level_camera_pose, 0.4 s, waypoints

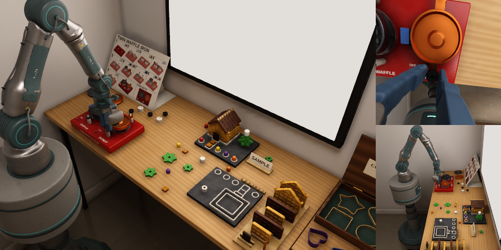R -364 1038 1247, 0 100 -1, 62 0 -78, 26. Base. Camera 1139, 0 63 77, 100 0 0
R409760562500600499562500422026 B500500500

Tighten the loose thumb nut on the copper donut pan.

R407760561499600499502499400011
